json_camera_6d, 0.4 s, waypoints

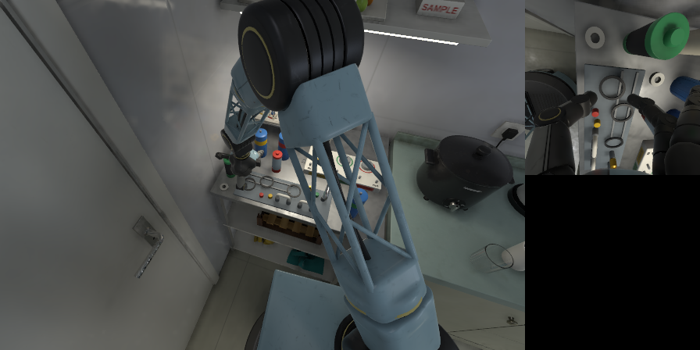R -64 9 980, 4 47 88, 25 -86 45, 52, tips 0 -39 176, 30 125 157, 0 36 178, -30 125 157. Base. Camera 1674, 0 -59 -81
{"arm": {"position": [-0.064, 0.009, 0.980], "rotation": [-0.967, -0.205, 0.151, 0.251, -0.859, 0.446], "gripper": 0.052, "thumb": [0.000, -0.039, 0.176], "index": [0.030, 0.125, 0.157], "middle": [0.000, 0.036, 0.178], "ring": [-0.030, 0.125, 0.157]}, "base": [0.000, 0.000, 0.000]}

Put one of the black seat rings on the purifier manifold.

{"arm": {"position": [-0.059, 0.028, 1.017], "rotation": [-0.967, -0.198, 0.160, 0.249, -0.865, 0.436], "gripper": 0.052, "thumb": [0.000, -0.039, 0.176], "index": [0.030, 0.125, 0.157], "middle": [0.000, 0.036, 0.178], "ring": [-0.030, 0.125, 0.157]}, "base": [0.000, 0.000, 0.000]}
